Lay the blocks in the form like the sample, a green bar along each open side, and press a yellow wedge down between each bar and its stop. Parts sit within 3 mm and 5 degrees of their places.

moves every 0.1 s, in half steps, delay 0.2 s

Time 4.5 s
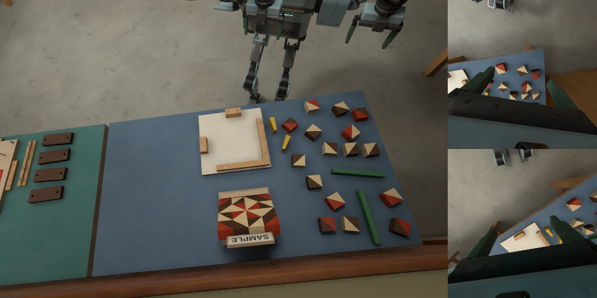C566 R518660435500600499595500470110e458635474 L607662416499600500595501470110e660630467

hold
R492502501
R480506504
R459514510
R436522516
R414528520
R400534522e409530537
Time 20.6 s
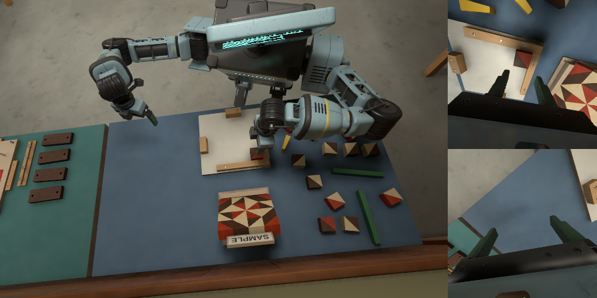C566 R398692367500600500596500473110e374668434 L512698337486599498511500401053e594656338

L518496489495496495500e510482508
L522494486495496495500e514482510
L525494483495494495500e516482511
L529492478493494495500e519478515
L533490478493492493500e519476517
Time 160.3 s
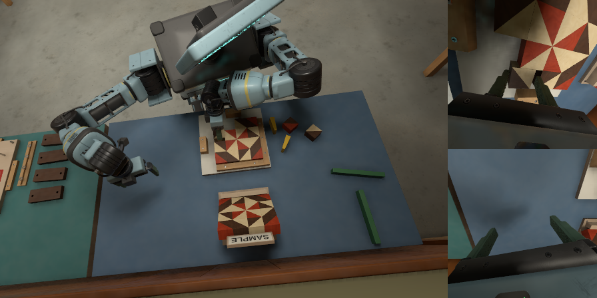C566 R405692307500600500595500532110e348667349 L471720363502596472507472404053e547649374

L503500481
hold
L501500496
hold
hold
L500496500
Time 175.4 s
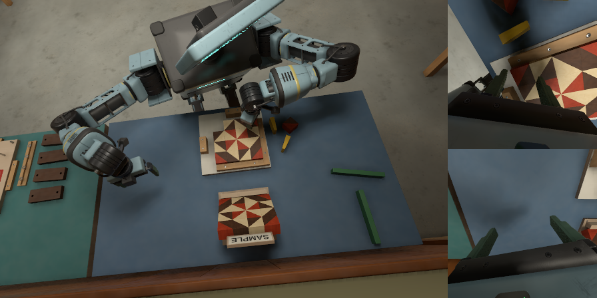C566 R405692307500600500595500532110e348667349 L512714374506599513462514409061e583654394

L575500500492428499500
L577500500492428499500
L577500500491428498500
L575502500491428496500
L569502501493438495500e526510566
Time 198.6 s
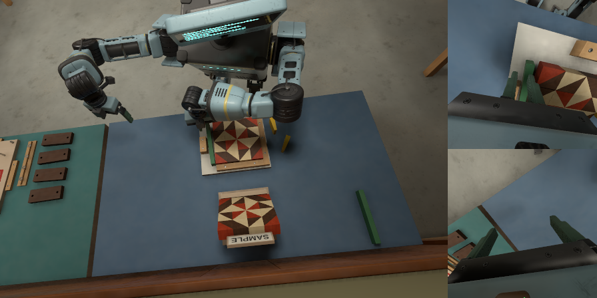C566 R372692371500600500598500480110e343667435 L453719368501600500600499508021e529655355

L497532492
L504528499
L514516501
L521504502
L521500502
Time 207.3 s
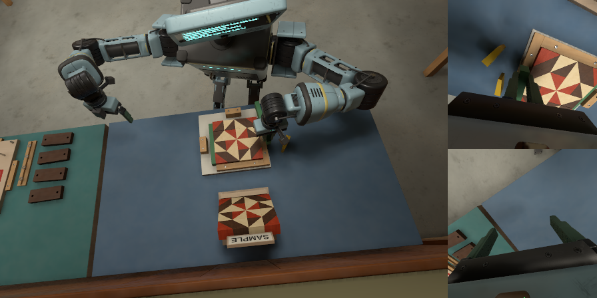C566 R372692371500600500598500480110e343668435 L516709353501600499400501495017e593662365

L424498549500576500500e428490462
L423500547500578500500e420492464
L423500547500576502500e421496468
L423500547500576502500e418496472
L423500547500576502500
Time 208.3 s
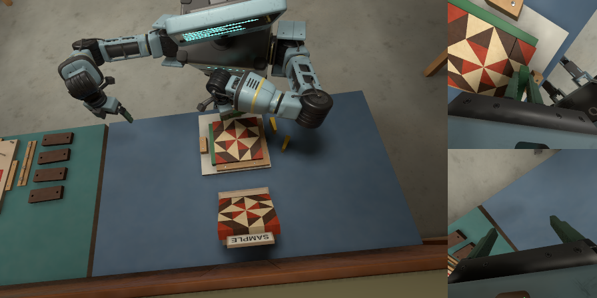C566 R372692371500600500598500480110e343668435 L475709380500600500482500598017e547660351

L476520515502514500500
L489518506
L496514503
L500508500500500500500
hold
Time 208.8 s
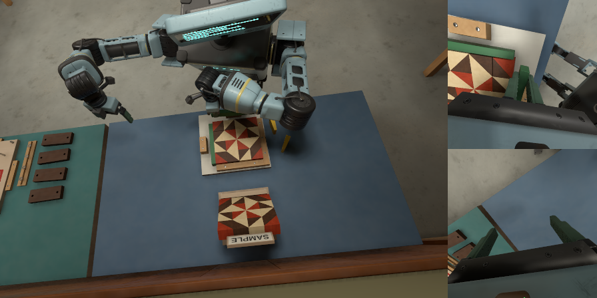C566 R372692371500600500598500480110e343668435 L468713384500600501498500600017e539662351

hold
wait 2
L502514502498502498500
L505528503495504497500
L503538504
L500540500e499516496
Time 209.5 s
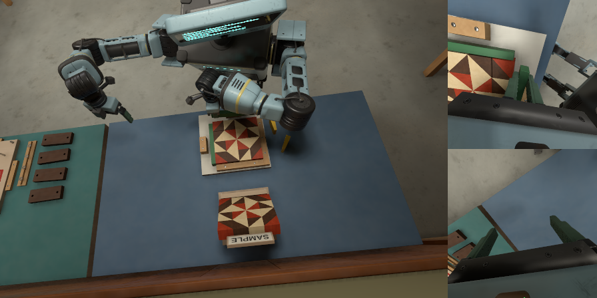C566 R372692371500600500598500480110e343668435 L469715384501600499499501600017e539664351

L500538500e499516496
L500530500e498512498
L500518500e500508498
L500510500500500500510
L500504500500500500504
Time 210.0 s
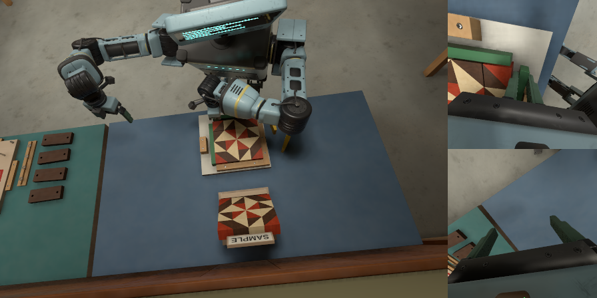C566 R372692371500600500598500480110e343668435 L469725384501600498500502600017e538668350

L500502500
L500488500
L500474502
L503468506498492502500
L508472513498486502500
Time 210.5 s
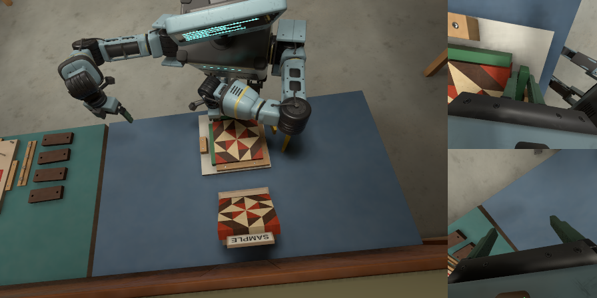C566 R372692371500600500598500480110e343667435 L469724384501600499500501600021e538667350

L516484532500490502500
L520500543500496500500
L519516535
L512528520e498508498
L505532505e500510498
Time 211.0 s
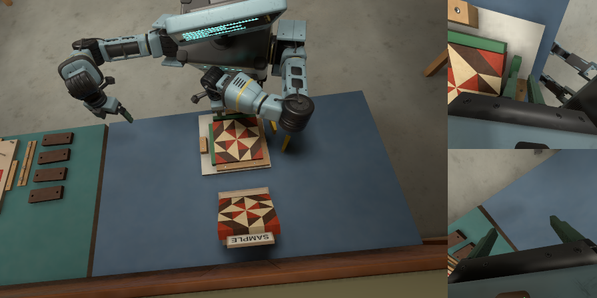C566 R372692371500600500598500480110e343667435 L473720391500600498493502600021e539664351

L503528495
L501516484
L502506475
L502500477
L501500486
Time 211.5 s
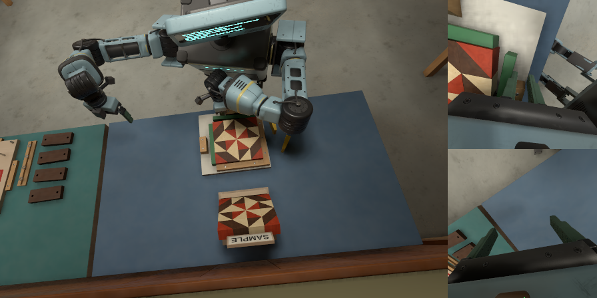C566 R372692371500600500598500480110e343668435 L474726390500600498493502600021e540667350

hold
hold
hold
L500498500
L499492504
L499478506
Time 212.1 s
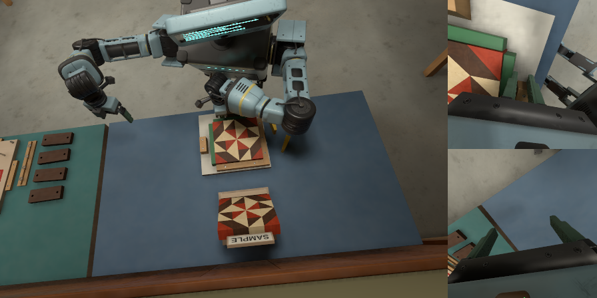C566 R372692371500600500598500480110e343668435 L474726388500600498493502600021e542668350

L501460504
L502438500
L505418495500496500500e516454509
L521410484500490500500e535452512
L540410472502482500500e557456514
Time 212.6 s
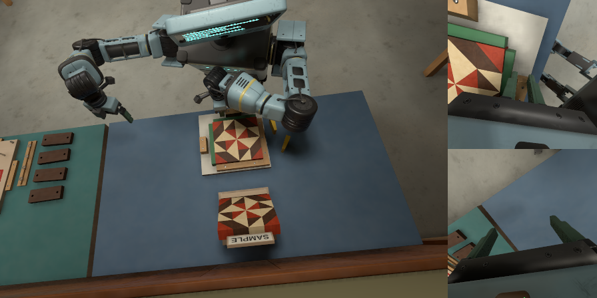C566 R372692371500600500598500480110e343668435 L474715389500600498492502600021e543660351

L562422460502476500500e582468515
L580438451500472500500e601480520
L593466450500470500500e610500522
L600488455500470500500e611518526
L603498461500470500500e612524534
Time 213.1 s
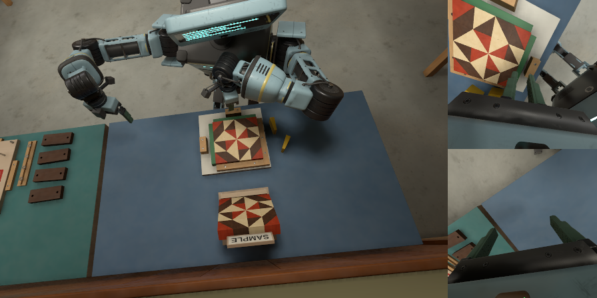C566 R372692371500600500598500480110e343668435 L490694379500600498472501596021e566653356

L606502466502470498500e610526543
L609502472502470498500e607526553
L611500475500470500500e603528564
L614500481500472500500e601532575
L614502489500472500500e590534581
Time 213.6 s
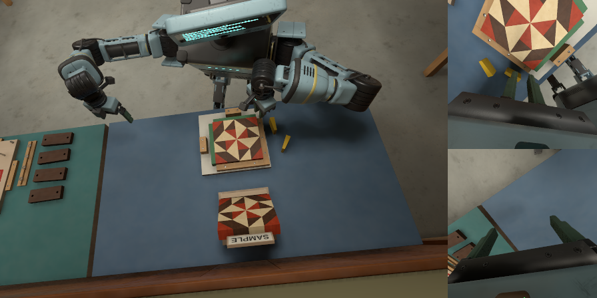C566 R372692371500600500598500480110e343667435 L519694368500600499446501584021e597661369

L607500495500474500500e578534581
L593500497500478498500e560528572
L567500498500488498500e540520554
L541500501500494498500
L518500501
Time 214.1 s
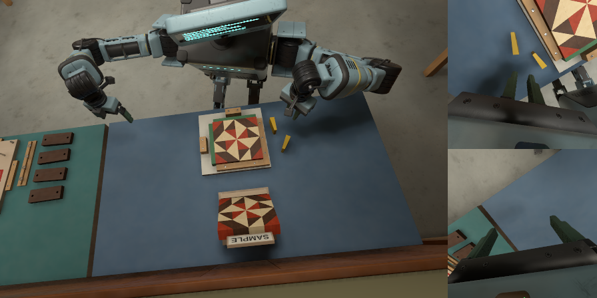C566 R372692371500600500598500480110e343668435 L547694365500600499428500569021e616669389

hold
L500500498
hold
hold
hold
B499500504
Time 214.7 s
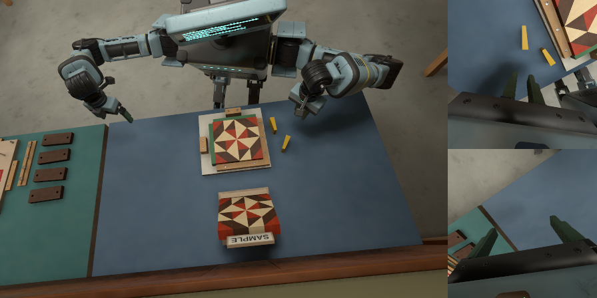C566 R372692371500600500598500480110e343667435 L550694365500600499427501568021e618670390

B495501514
B488502529
B482503544
B478504555
B475505564
B472505570
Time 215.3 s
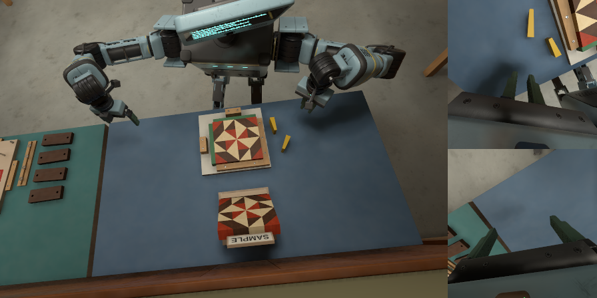C566 R384692365500600500599500490110e350667424 L562694377501600499420501560021e628670414

B472505571
B473504569
B475504564
B478504555
B483503543
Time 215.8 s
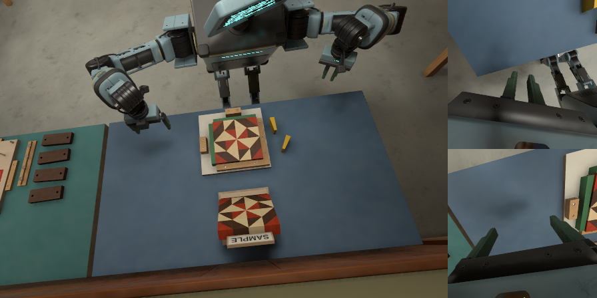C566 R418692356500600500599500516110e370667404 L587694414501600499407501537021e641670466

B488502529
B494501514
hold
hold
hold
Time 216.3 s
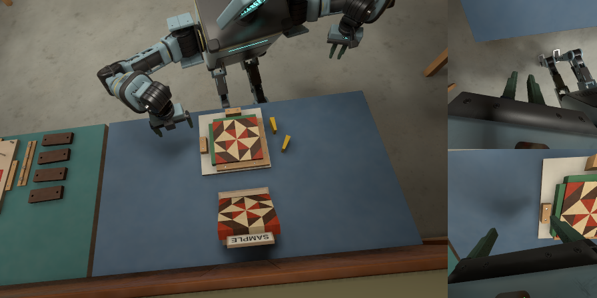C566 R434692355500600500596500528110e378667398 L594694433501600499403501526021e642670486

hold
hold
hold
L500500500
hold
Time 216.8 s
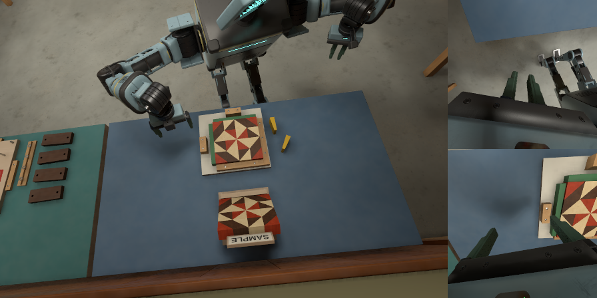C566 R433692354500600500596500527110e378667399 L594694432501600500404501526021e642670485

hold
R514502499498502498460
R531506500496506499460
R559512501489512498460
R586516502485518497460
R608518502483520497460
R620522502483520497468e568482451
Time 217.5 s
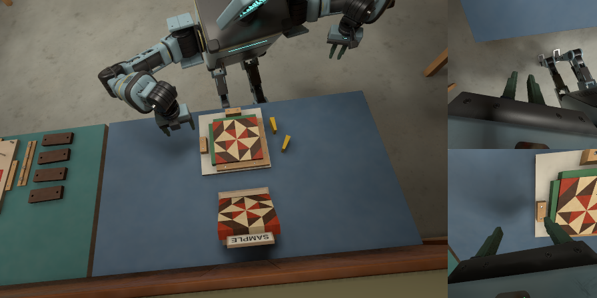C566 R443694354501600494598500521072e382667394 L594694432501600500404501526021e642670486

R625524503484520499500e580480449
R625522503484522499500e589478451
R624522501484522499500
R624520501482520499500
R624522501482520499500
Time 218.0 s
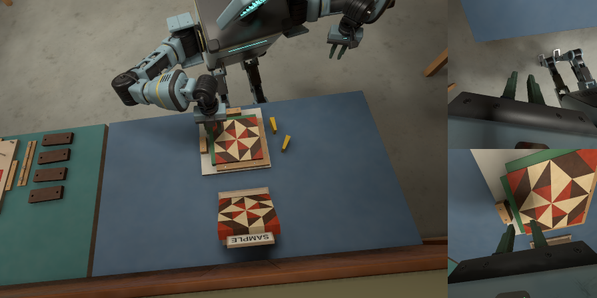C566 R476700355499598479600501501033e405662380 L594694432501600500404501526021e642670485

R622522502482520499500e626490475
R623522504482522501500e632488486
R623520504482522501500e636492497
R622522502482520503500e642500508
R620522502482520503500e638504521
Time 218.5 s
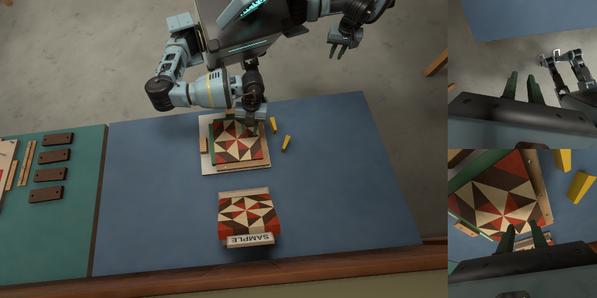C566 R510705355493593464598500481033e441659374 L594694432501600500404501526021e642670486

R610520502484518503500e632510531
R594518501487514505500e610510537
R565518500492508501500
R539518501
R516516499
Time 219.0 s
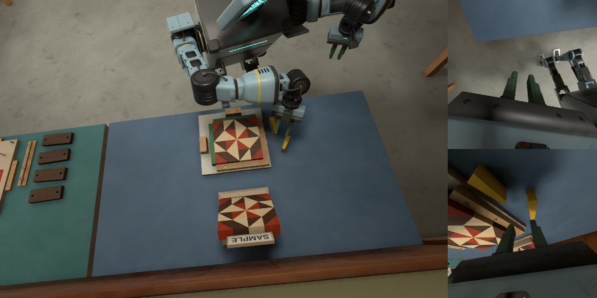C566 R539711356482587454594501465033e473662381 L594694432501600499404501526021e642670486

R504512497500500500500
hold
R500502500
hold
hold
